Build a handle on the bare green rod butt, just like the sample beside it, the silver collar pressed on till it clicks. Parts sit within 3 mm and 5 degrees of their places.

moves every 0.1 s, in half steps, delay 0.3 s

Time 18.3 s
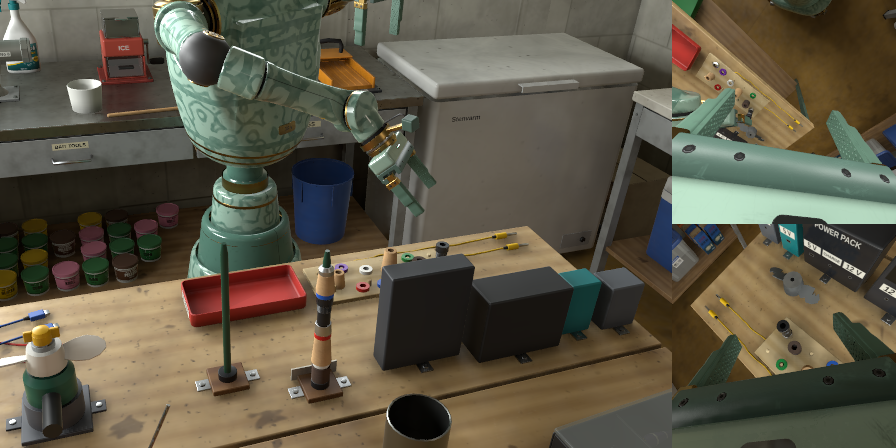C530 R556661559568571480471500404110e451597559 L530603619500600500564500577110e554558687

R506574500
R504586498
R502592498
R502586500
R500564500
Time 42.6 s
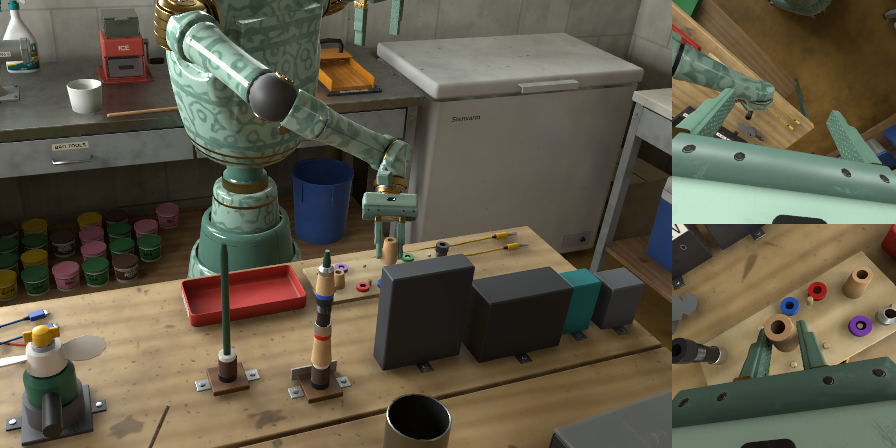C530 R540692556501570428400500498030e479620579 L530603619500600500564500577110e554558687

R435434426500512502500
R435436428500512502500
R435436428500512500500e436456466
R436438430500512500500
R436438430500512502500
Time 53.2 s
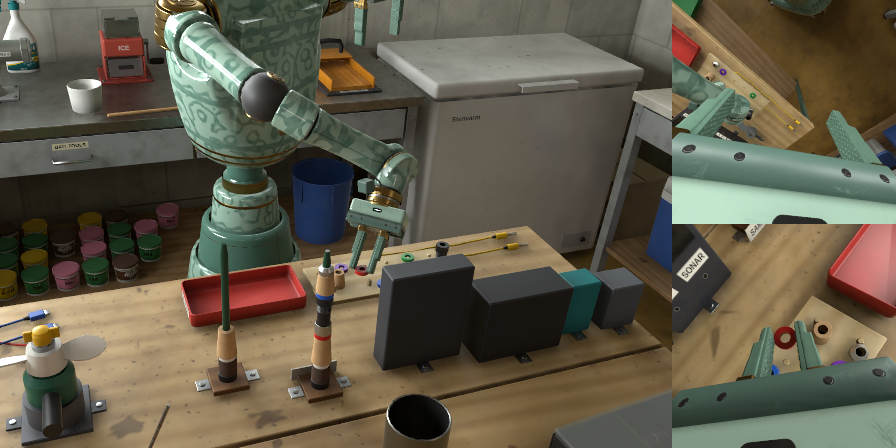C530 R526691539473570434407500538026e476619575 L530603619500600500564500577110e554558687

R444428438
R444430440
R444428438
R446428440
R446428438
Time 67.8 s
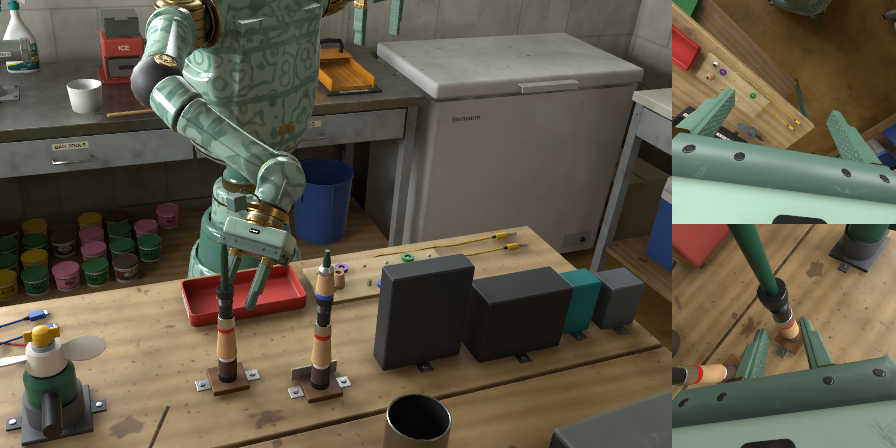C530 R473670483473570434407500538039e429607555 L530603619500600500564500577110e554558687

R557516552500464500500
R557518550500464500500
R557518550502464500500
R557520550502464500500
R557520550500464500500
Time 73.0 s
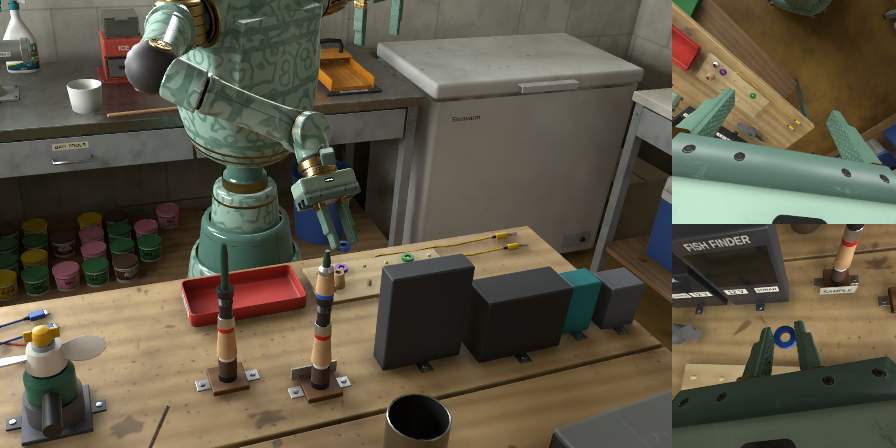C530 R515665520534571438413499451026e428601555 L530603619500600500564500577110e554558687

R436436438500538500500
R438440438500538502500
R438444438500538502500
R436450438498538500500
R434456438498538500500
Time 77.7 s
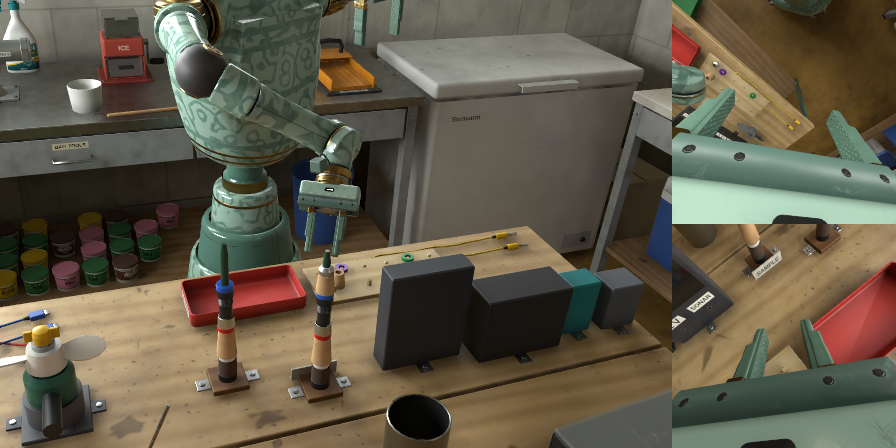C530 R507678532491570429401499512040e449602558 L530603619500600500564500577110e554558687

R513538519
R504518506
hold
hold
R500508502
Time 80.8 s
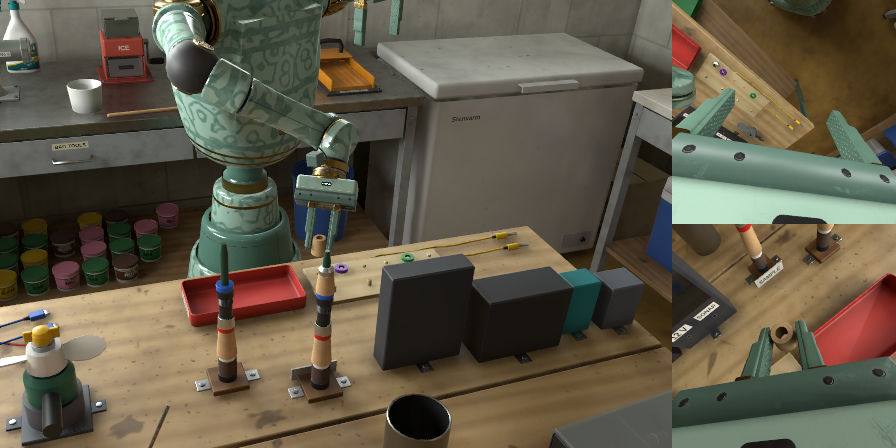C530 R505672527491570429401500513028e445600557 L530603619500600500564500577110e554558687

R452424431498510500500e460468499
R451424429500510500500e466472500
R449428427500512500500
R447436424498512500500
R445444420498512500500
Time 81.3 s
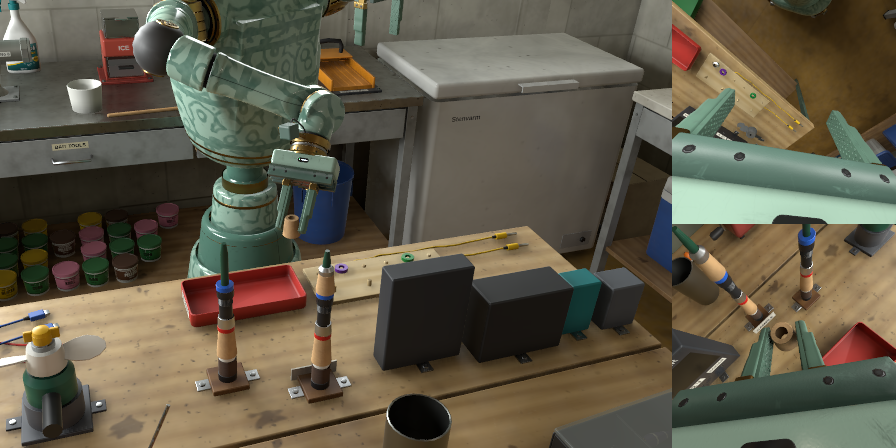C530 R491650507483570430403499524028e432592556 L530603619500600500564500577110e554558687

R439450416498512500500
R441466416500512500500
R443478418498512500500
R458492437498508502500
R474498462498504502500
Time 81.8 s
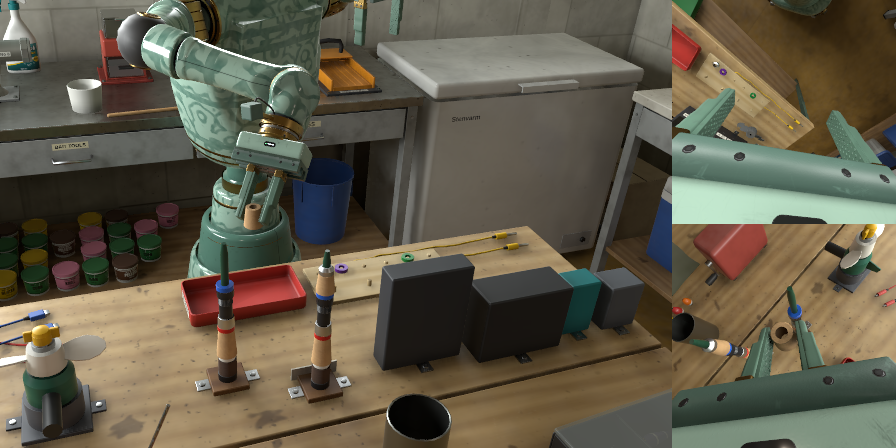C530 R476635486475570433406499534028e426589556 L530603619500600500564500577110e554558687

R489500483e508496501
hold
hold
hold
hold
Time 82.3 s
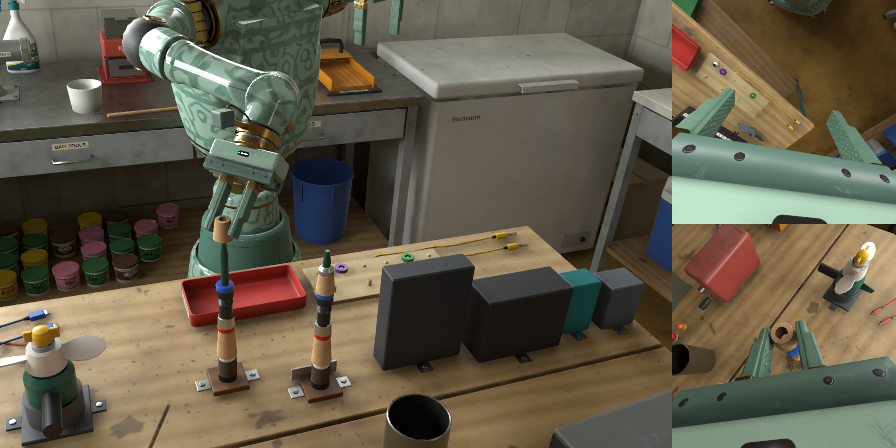C530 R469633474471569434408498539028e428591556 L530603619500600500564500577110e554558687

hold
R498510502
R498526502
R498544500
R500554500
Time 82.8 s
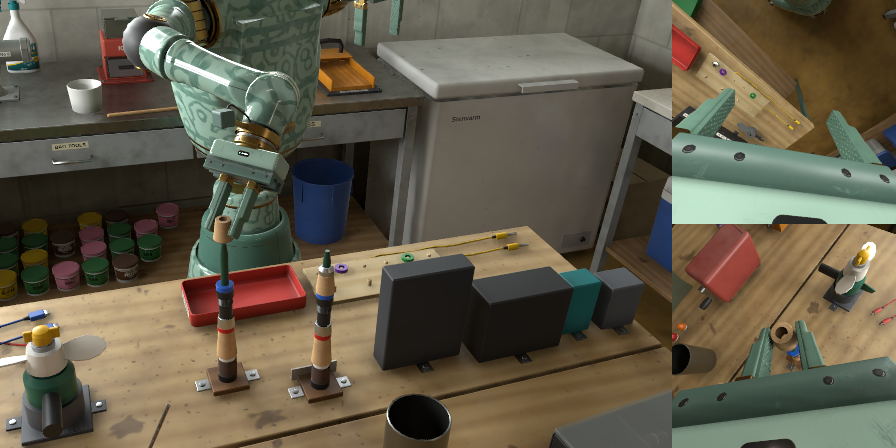C530 R469634474471569434408499539028e428590556 L530603619500600500564500577110e554558687

R500564502
R500568502
R500558500
R500536500500500498514
R500514502
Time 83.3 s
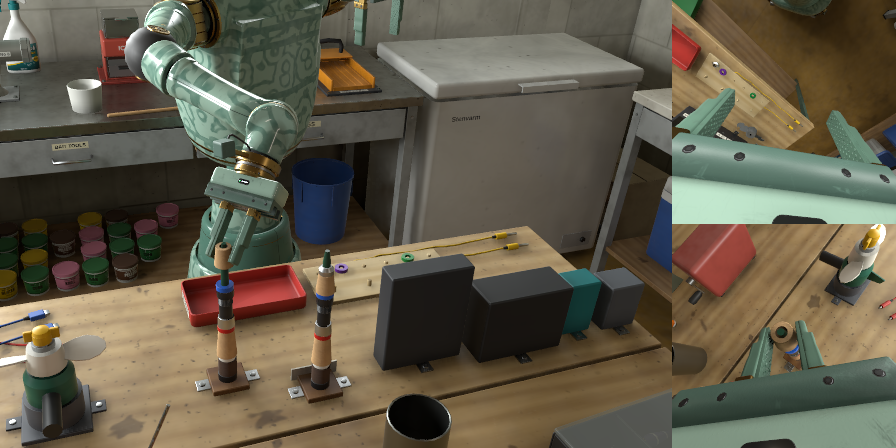C530 R469647474471569434408499539028e429595555 L530603619500600500564500577110e554558687

R498502502500500500500
hold
hold
hold
R505492512
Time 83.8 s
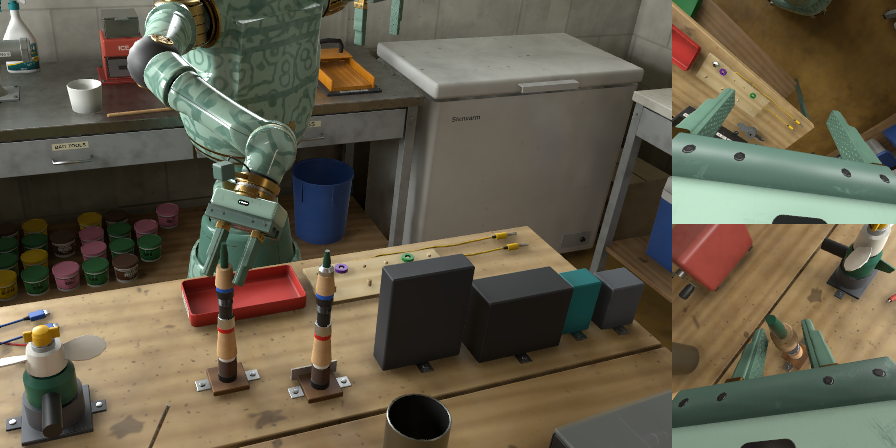C530 R468654474471570434408499539042e429599555 L530603619500600500564500577110e554558687

R512486527
R523478552
R531476572500502500500e490476501
R538490587500504500500e502476502
R544510593500508500500
R544532593502512500500
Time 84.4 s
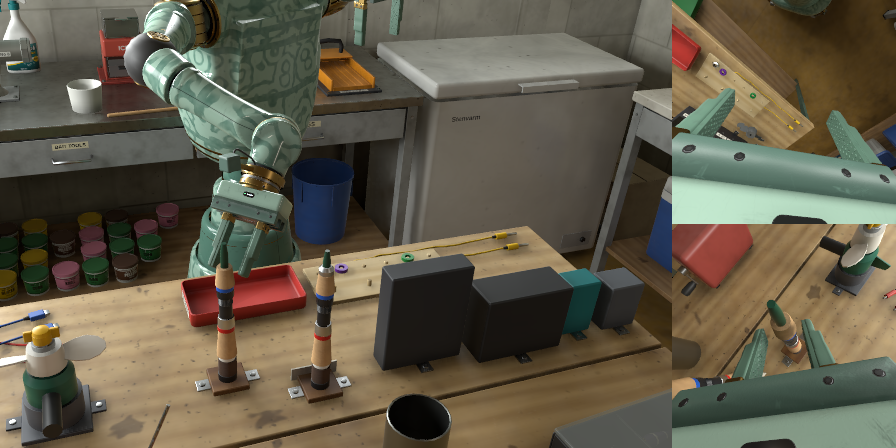C530 R471652479471570434408499539042e428597555 L530603619500600500564500577110e554558687

R542544589502514500497
R542550589502514500500
R544552589500514500497
R542552589500514500500
R540552587500512502500e569508515
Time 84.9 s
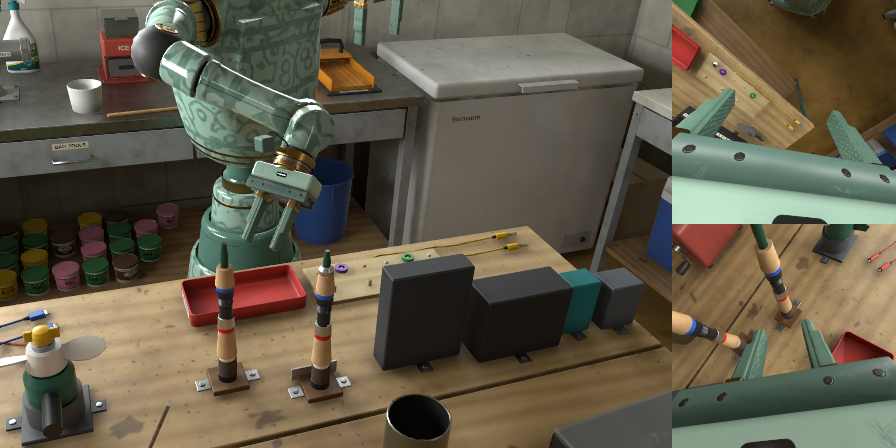C530 R481655502467569436411500546040e433594556 L530603619500600500564500577110e554558687

R540552587502512500500
R543552585502514500500
R541554583502514500500
R539556583500514500497
R539560585500514500500
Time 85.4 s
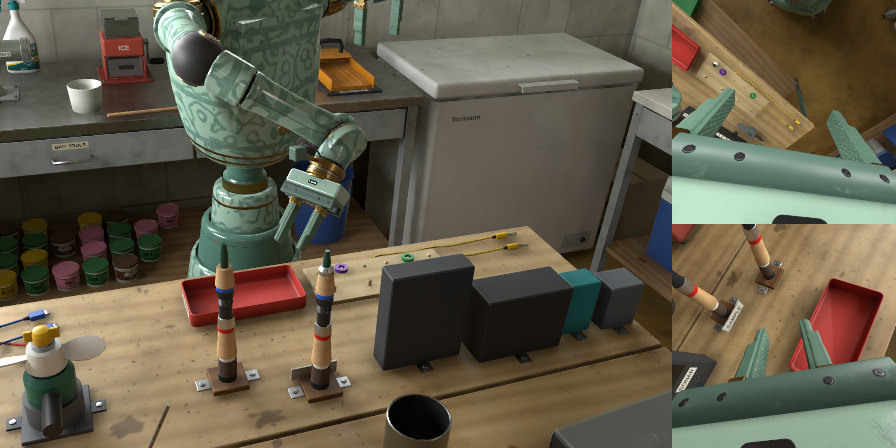C530 R492669524460569440417500555037e450597559 L530603619500600500564500577110e554558687

R539560579500512500500
R536562570500510500500
R528564562502510498500
R517552541
R509538521500502498500
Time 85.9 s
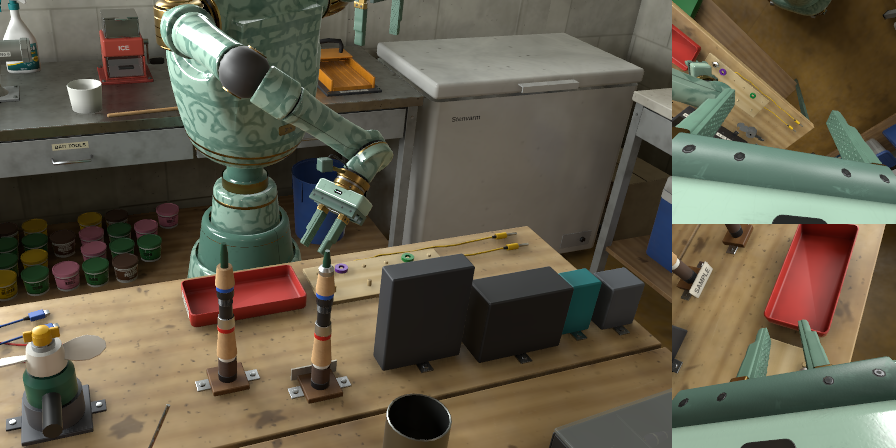C530 R503684545453569445424500565034e469606567 L530603619500600500564500577110e554558687

R502520506
R500506500500500500500
R500498500
hold
R500500500
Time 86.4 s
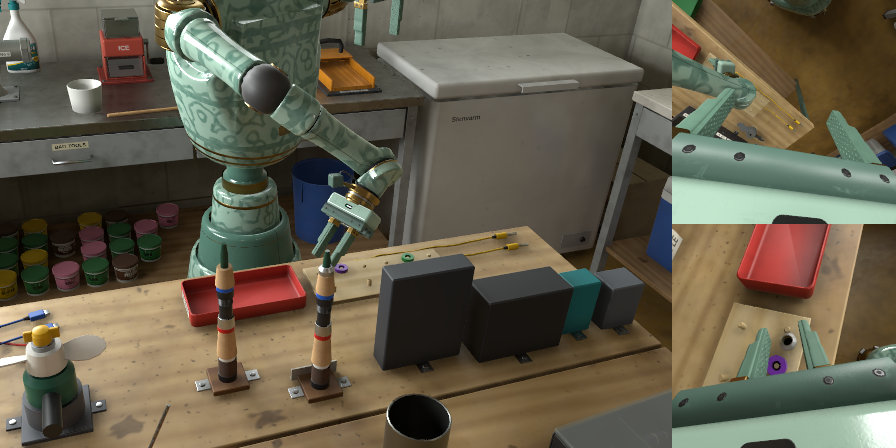C530 R507696555451570448427501569034e476615574 L530603619500600500564500577110e554558687

R498510500
R500522502
R500524502
R500518500
R498508500
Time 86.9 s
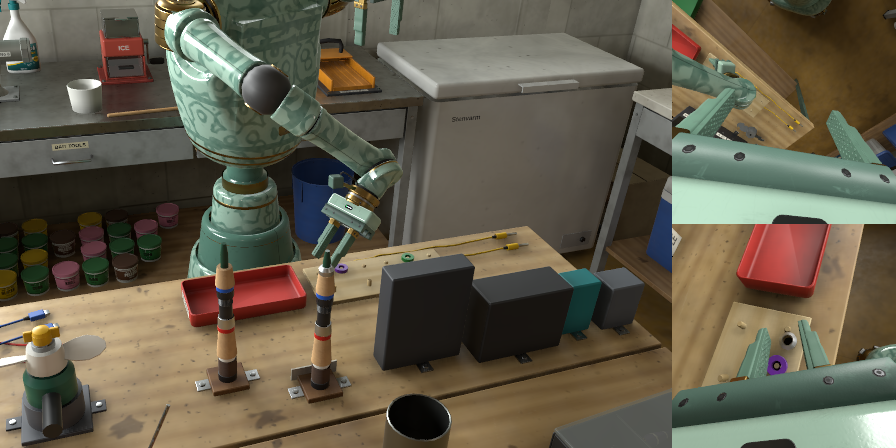C530 R507697555451570448427500569034e476616574 L530603619500600500564500577110e554558687

hold
hold
R500500500500500500466
hold
hold
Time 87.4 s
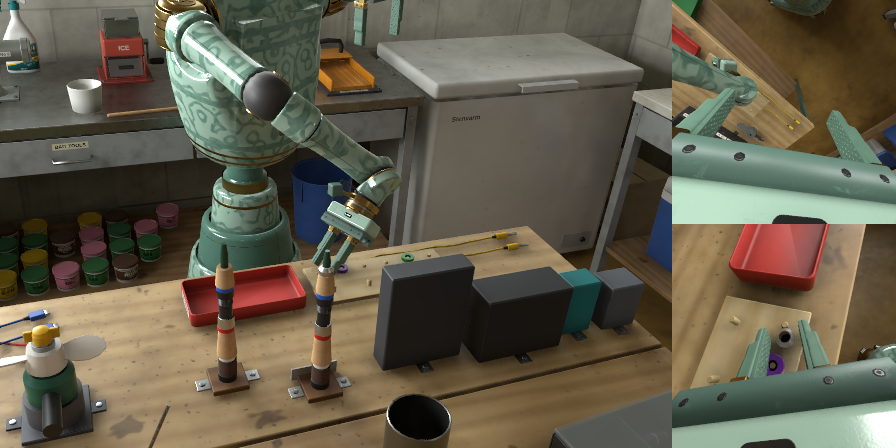C530 R507701555451570448427500569034e477619576 L530603619500600500564500577110e554558687

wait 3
R500486502
R498468500
R495440490
R489420479500498500500
R479416457500494500500
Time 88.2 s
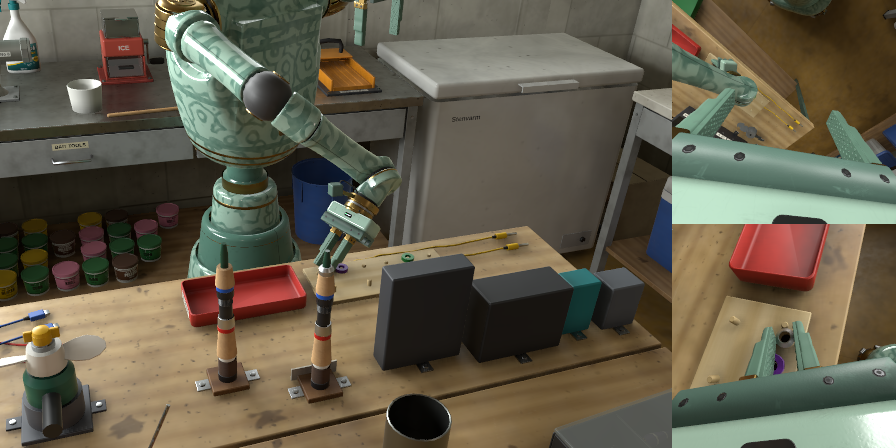C530 R507701555451570448427500569022e477618575 L530603619500600500564500577110e554558687

R468422438500492500500
R463426425500492502500
R463430425500490502500
R463430427500490500500
R463428425498490500500
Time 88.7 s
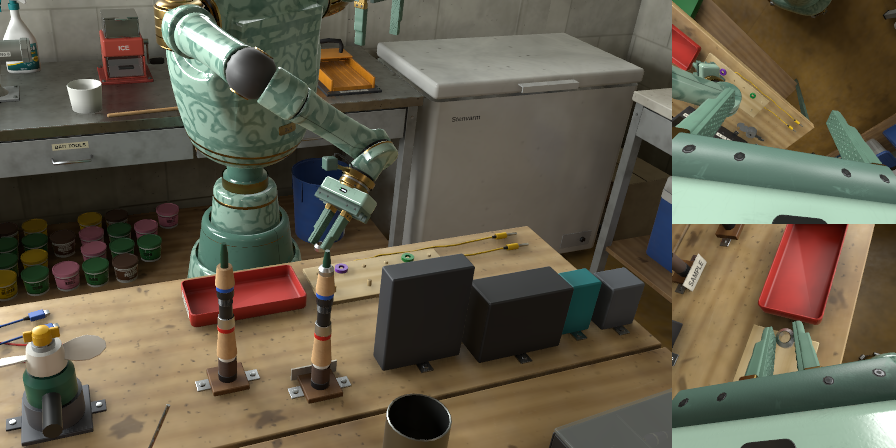C530 R503682546453570446425501566022e468604567 L530603619500600500564500577110e554558687

R463428425498490500500
R463428425500490502500
R463430425500490500500
R463430425498490500500
R463432423498490500500e450480493
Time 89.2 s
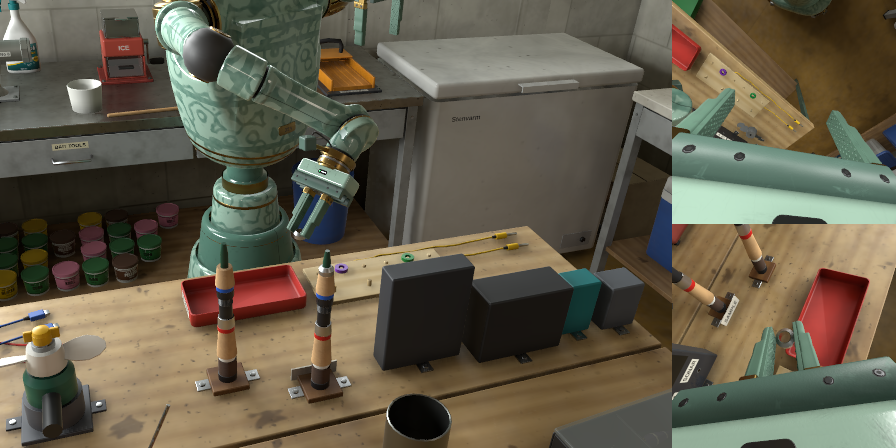C530 R494664527458570442419500559022e451595559 L530603619500600500564500577110e554558687

R461434421500490500500
R461440419500488500500
R459446417498488500500
R458452413498488500500
R456458411498488500500
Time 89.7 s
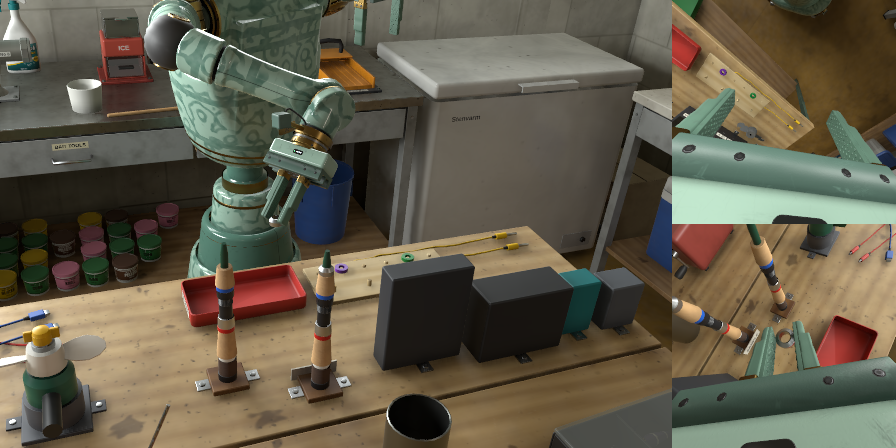C530 R484646506463570439414499552022e436589556 L530603619500600500564500577110e554558687

R456472411498490500500
R459482417498490500500
R470492436498492500500
R481500461498494500500
R493500482
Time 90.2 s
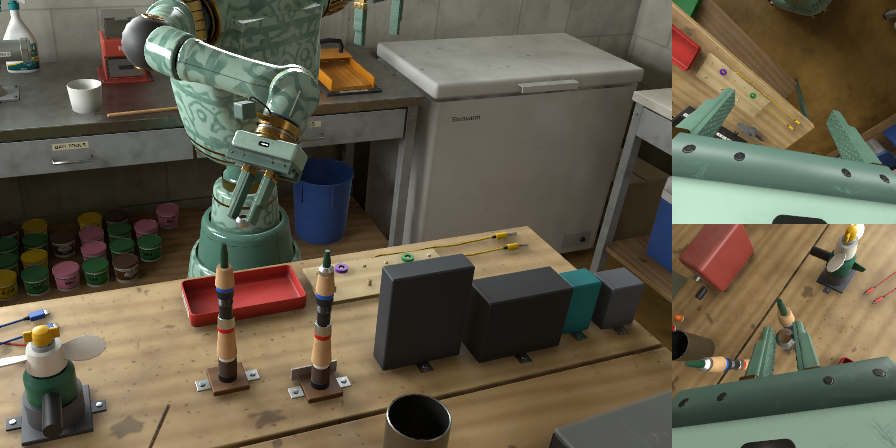C530 R473635484469570436410499543022e428590556 L530603619500600500564500577110e554558687

hold
hold
hold
R500500502
hold
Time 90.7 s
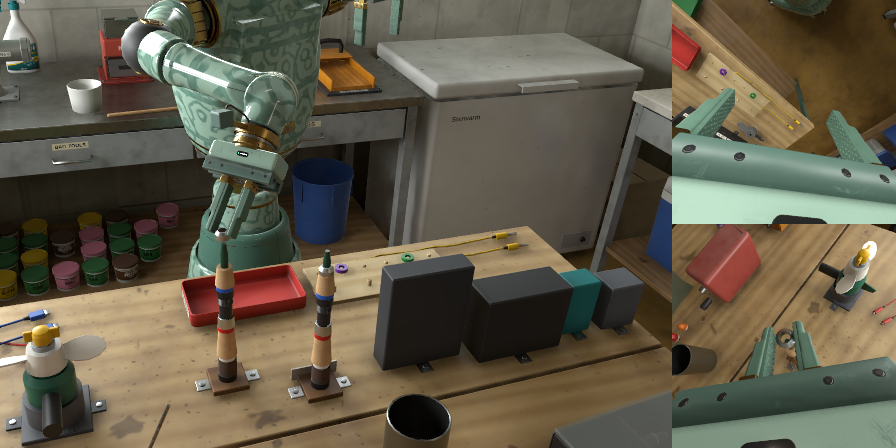C530 R469634474471570434408499539022e427592556 L530603619500600500564500577110e554558687

R500500502
R500500502
R500500502
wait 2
R500508500e504494500
R498518500e504502498
R500526500e504506498
R498530502e500510498
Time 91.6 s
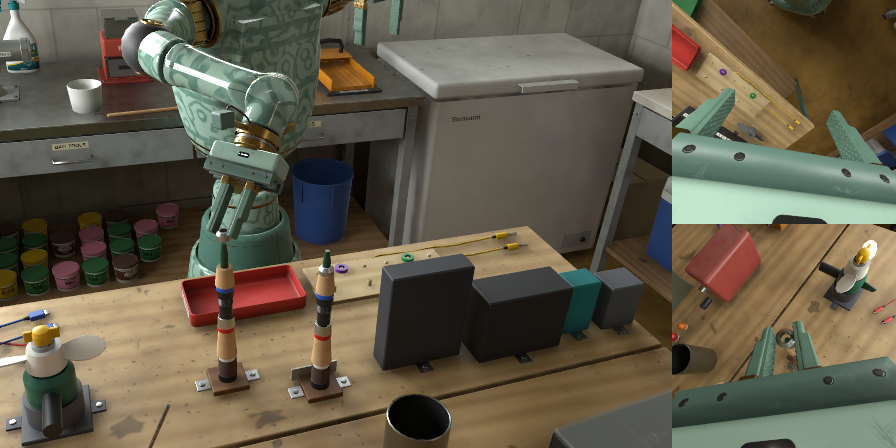C530 R469634474471569434408499539022e427592555 L530603619500600500564500577110e554558687

R500530502
R500530502
R500528500
R500524502500500500510
R500514502500500500508
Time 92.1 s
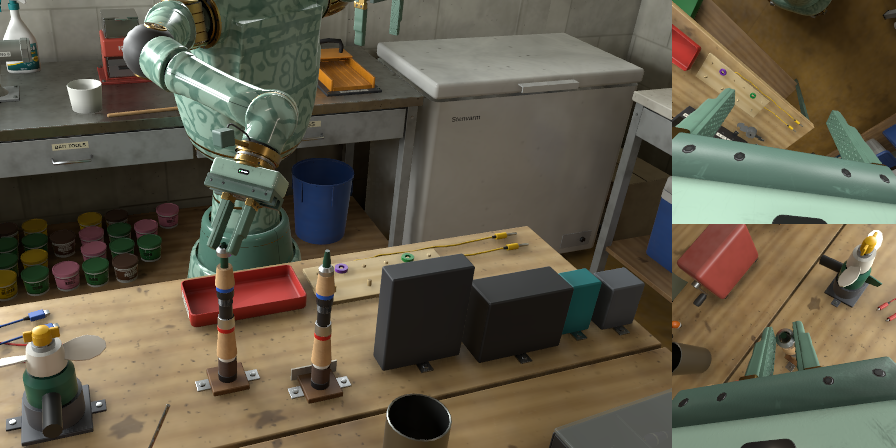C530 R469642474471569434408499539022e428594555 L530603619500600500564500577110e554558687

hold
hold
R498496502
R498490500
R500486500
R500482502
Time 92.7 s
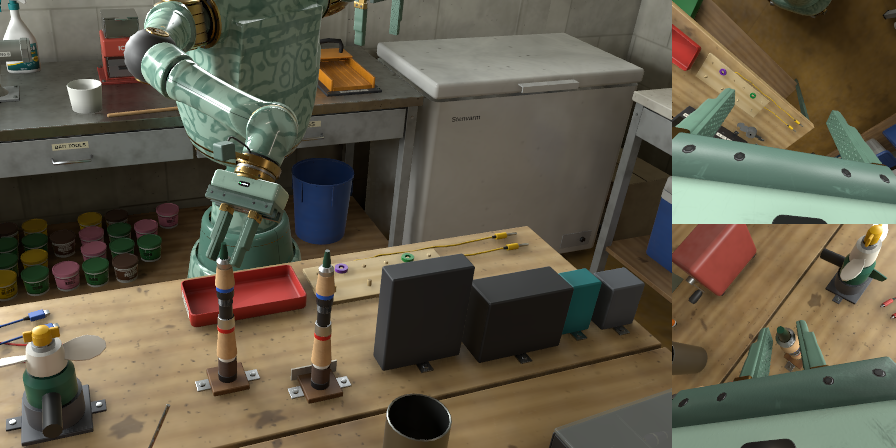C530 R469646474471570434408499539030e428596555 L530603619500600500564500577110e554558687

R500482502
R500488502
hold
hold
R500500500500500500483
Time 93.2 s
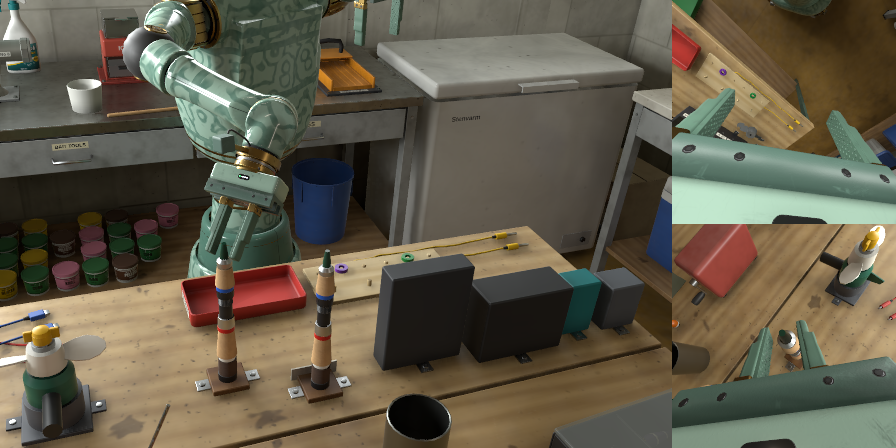C530 R469643474471570434408499539030e428595555 L530603619500600500564500577110e554558687

hold
hold
hold
hold
hold
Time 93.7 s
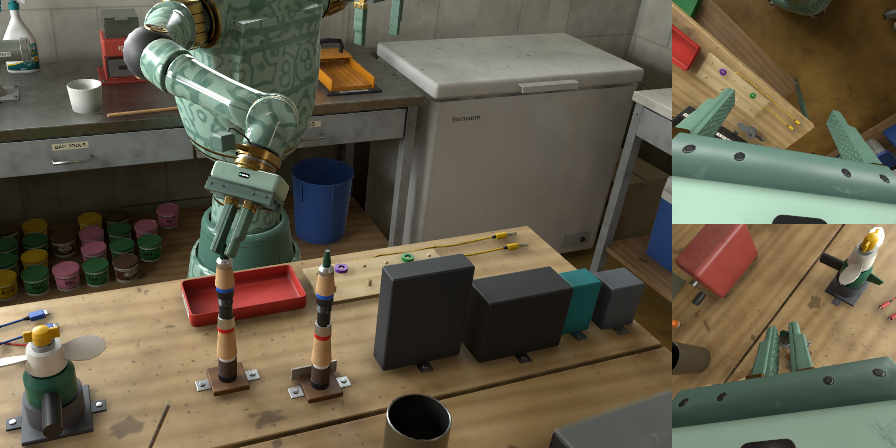C530 R469643474471570434408499539013e428594555 L530603619500600500564500577110e554558687

R500504500
R498508500
R498512500
R498516498
R496524496
R496530494
R496534494
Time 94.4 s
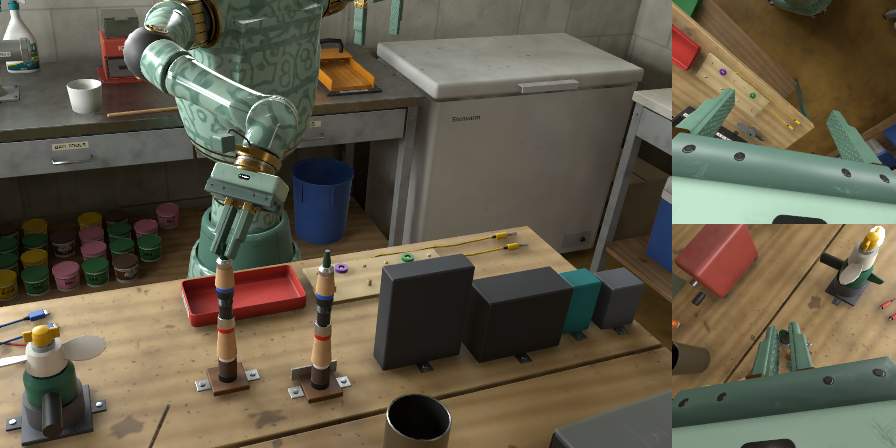C530 R469643474471569434408499539013e428595555 L530603619500600500564500577110e554558687

hold
hold
hold
R496526496
R498518498
R498508500
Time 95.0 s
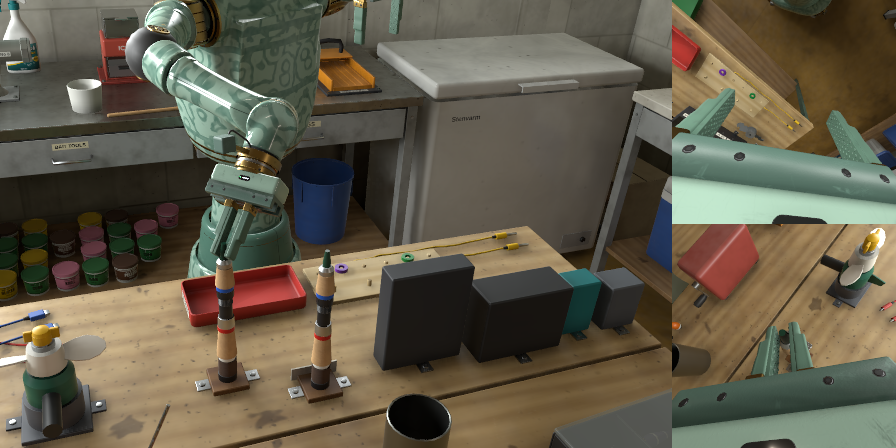C530 R469643474471568432408500539013e429596555 L529603620500600500564500577110e554558687

R500500502506500498517
R500498502
R500498502502500500500
hold
hold
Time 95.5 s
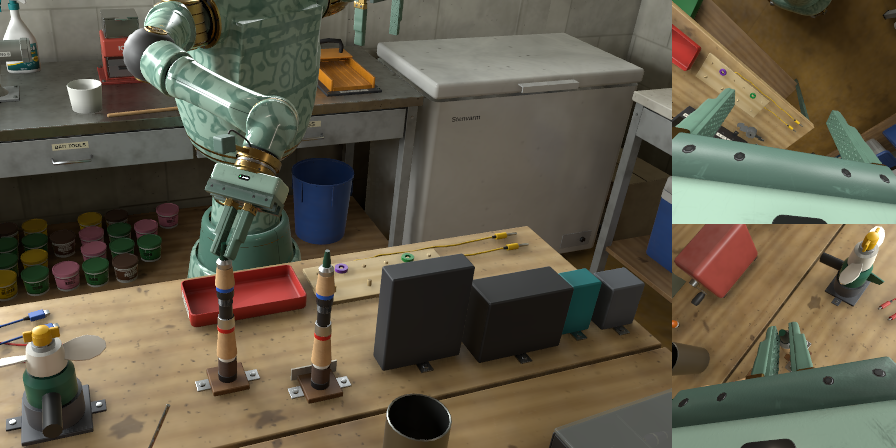C530 R469643474471569434408499539013e428595555 L530603619500600500564500577110e554558687

hold
hold
hold
hold
R500504500
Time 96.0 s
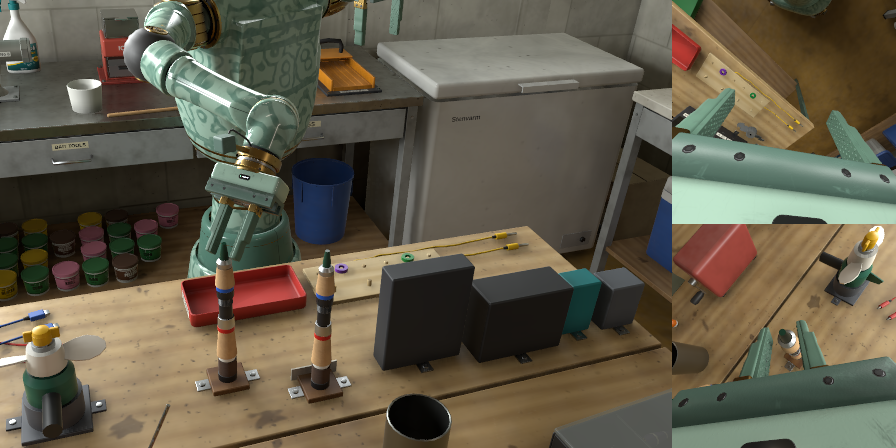C530 R469643474471570434408499539030e428595555 L530603619500600500564500577110e554558687

R500510500
R500512500
R498512502
R498508502
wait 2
R500498500500500500470
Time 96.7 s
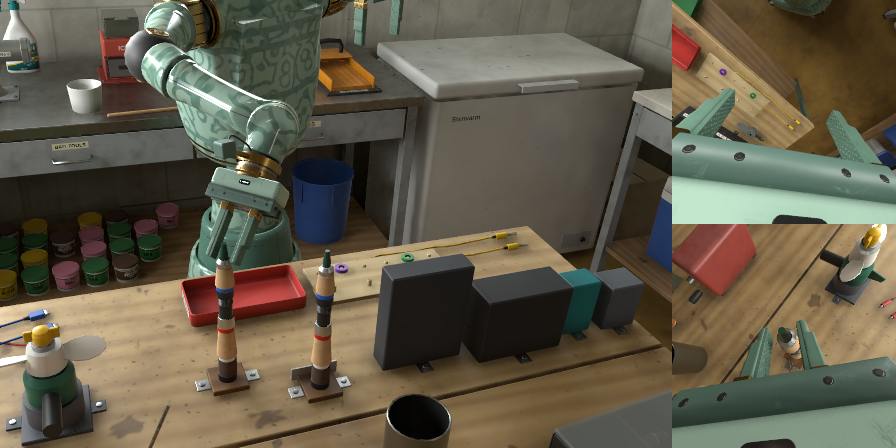C530 R469646474471570434408499539030e428596555 L530603619500600500564500577110e554558687

hold
hold
hold
hold
R500496502
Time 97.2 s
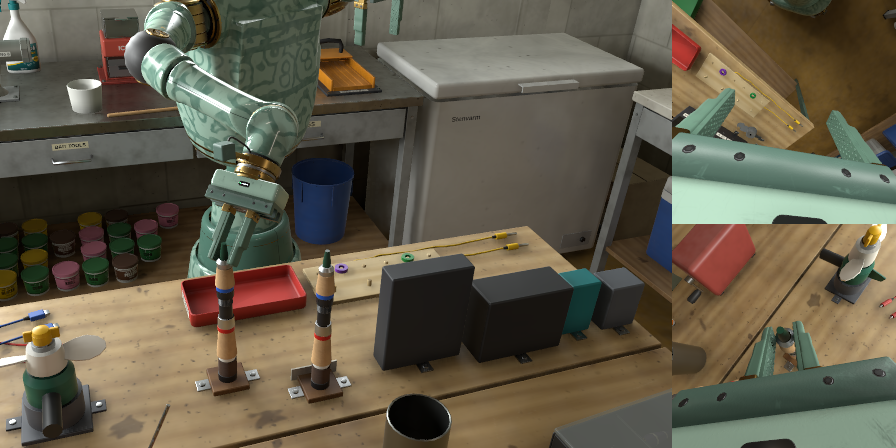C530 R469646474471570435408499539022e428596555 L530603619500600500564500577110e554558687

R500492502
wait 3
R500496502498500500518
R502498502498500500521
R505496512
R509492523500500500508
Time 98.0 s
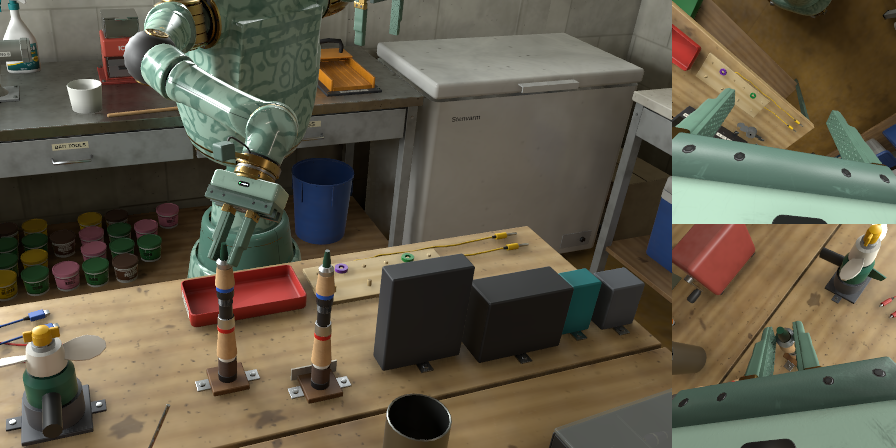C530 R469646474471570435408499539022e428596555 L530603619500600500564500577110e554558687

R517480543
R526470562500500500509e486476503
R531458574e490470503
R531452576500500502508e496468504
R532448570
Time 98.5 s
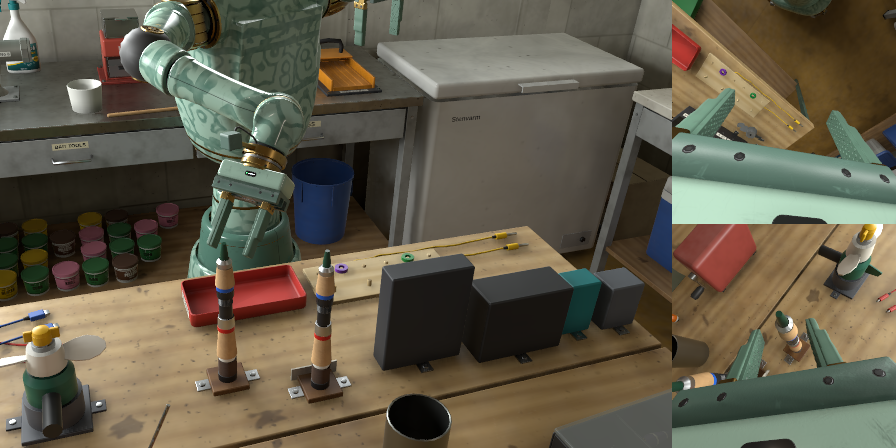C530 R472643480471570434408500539060e427595555 L530603619500600500564500577110e554558687

R528448562
R519462545
R512474531
R505488514
R502494506502500500503
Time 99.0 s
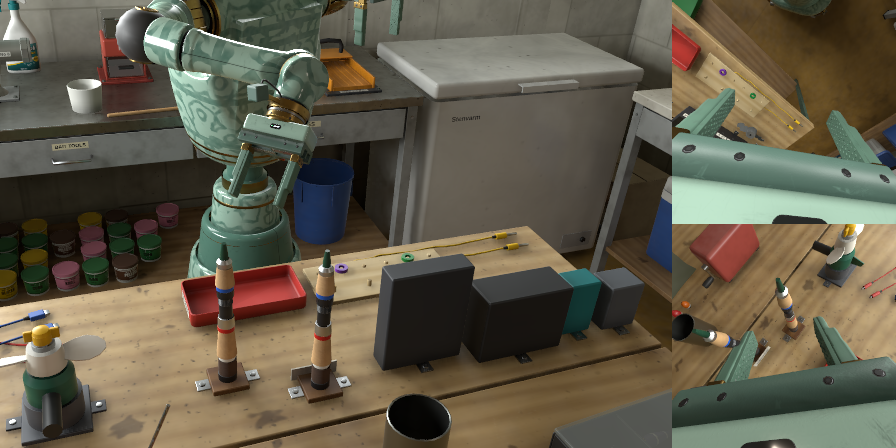C530 R479631498471569433408499539068e425587556 L530603619500600500564500577110e554558687

hold
hold
R498500500
hold
hold
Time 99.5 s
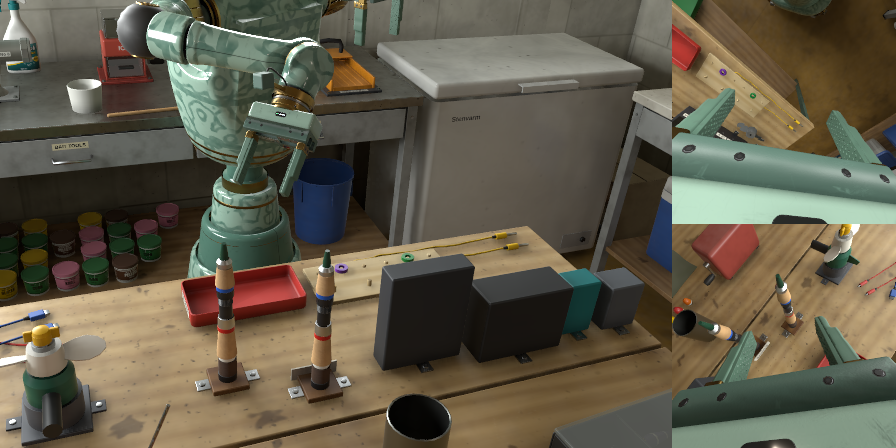C530 R480629500471570434408499539071e426585557 L530603619500600500564500577110e554558687

hold
hold
hold
hold
hold
hold
